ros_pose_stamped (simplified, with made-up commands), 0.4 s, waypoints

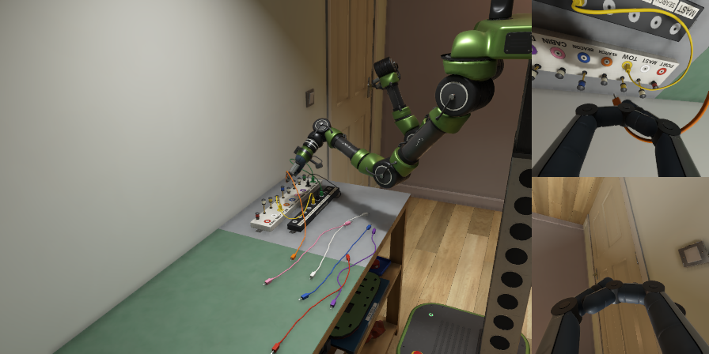R 539 -508 1213, 57 -63 -53, 78 62 9, 0, tips 0 -17 145, 12 -21 97, -12 20 147. L 707 137 963, 51 19 -84, -18 98 12, 0, tips 0 9 146, 12 21 97, -12 -10 144. Base. Camera -52 1500 1624, 50 -78 -39, -85 -52 -7
right_pose: {position: {x: 0.5387, y: -0.5078, z: 1.2128}, orientation: {x: 0.400, y: 0.779, z: -0.172, w: 0.451}}
right_gripper: {position: 0.0000}
right_thumb: {thumb_x: 0.0000, thumb_y: -0.0175, thumb_z: 0.1452}
right_index: {index_x: 0.0115, index_y: -0.0213, index_z: 0.0970}
right_middle: {middle_x: -0.0115, middle_y: 0.0197, middle_z: 0.1466}
left_pose: {position: {x: 0.7073, y: 0.1371, z: 0.9634}, orientation: {x: -0.069, y: 0.957, z: 0.082, w: 0.270}}
left_gripper: {position: 0.0000}
left_thumb: {thumb_x: 0.0000, thumb_y: 0.0095, thumb_z: 0.1458}
left_index: {index_x: 0.0115, index_y: 0.0212, index_z: 0.0974}
left_middle: {middle_x: -0.0115, middle_y: -0.0104, middle_z: 0.1441}
base: {forward: 0.0000, left: 0.0000, turn_left: 0.000}

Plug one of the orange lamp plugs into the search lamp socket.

right_pose: {position: {x: 0.5387, y: -0.5081, z: 1.2126}, orientation: {x: 0.400, y: 0.779, z: -0.172, w: 0.451}}
right_thumb: {thumb_x: 0.0000, thumb_y: -0.0174, thumb_z: 0.1449}
right_index: {index_x: 0.0115, index_y: -0.0212, index_z: 0.0970}
right_middle: {middle_x: -0.0115, middle_y: 0.0194, middle_z: 0.1461}
left_pose: {position: {x: 0.7248, y: 0.1189, z: 0.9197}, orientation: {x: -0.017, y: 0.964, z: 0.116, w: 0.240}}
left_thumb: {thumb_x: 0.0000, thumb_y: -0.0018, thumb_z: 0.1412}
left_index: {index_x: 0.0115, index_y: 0.0214, index_z: 0.0978}
left_middle: {middle_x: -0.0115, middle_y: 0.0071, middle_z: 0.1356}
